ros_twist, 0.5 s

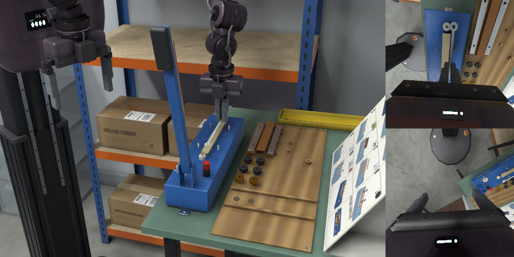R 267 -33 325, 0 0 -100, 0 100 0, 110. L 254 391 116, 0 1 -100, 88 47 1, 5. Base. Camera 1037 -449 676, -65 60 -46, 69 72 -3

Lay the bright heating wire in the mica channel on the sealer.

right_twist: {linear: {x: 0.001, y: 0.000, z: 0.000}, angular: {x: 0.00, y: 0.00, z: 0.00}}
right_gripper: {position: 0.110}
left_twist: {linear: {x: -0.025, y: -0.010, z: -0.041}, angular: {x: -0.01, y: 0.00, z: 0.00}}
left_gripper: {position: 0.006}
cmd_vel: {linear: {x: 0.000, y: 0.000}, angular: {z: 0.000}}
